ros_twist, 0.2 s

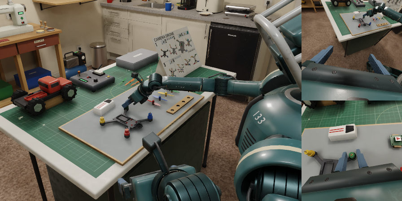R 716 -282 55, 72 6 -69, 8 -100 -1, 29. L 303 282 269, 59 -56 -58, -69 -72 -1, 110. Base. Camera 126 634 674, 39 -78 -48, -89 -45 1

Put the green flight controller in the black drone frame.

right_twist: {linear: {x: 0.002, y: 0.003, z: 0.028}, angular: {x: 0.00, y: 0.00, z: 0.00}}
right_gripper: {position: 0.029}
left_twist: {linear: {x: 0.000, y: 0.000, z: 0.000}, angular: {x: 0.00, y: 0.00, z: 0.00}}
left_gripper: {position: 0.110}
cmd_vel: {linear: {x: 0.000, y: 0.000}, angular: {z: 0.00}}
